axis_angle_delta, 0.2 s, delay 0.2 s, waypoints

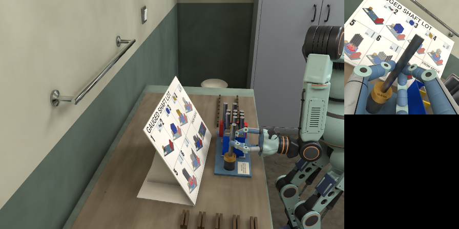R 511 211 135, 94 -33 5, -33 -94 2, 7, tips 0 -20 146, 3 5 145, -7 5 143. Base. Camera 873 1107 750, -15 -87 -47, -98 18 -3

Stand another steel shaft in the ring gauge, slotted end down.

position: 0.3 -0.2 0.1; rotation: 0.34 0.94 0.00 3.3; gripper: 1.4; thumb: 0.0 2.5 -1.3; index: -2.5 -1.8 -2.3; middle: 2.2 -1.4 -1.8
base: 0.1 0.0 0.0
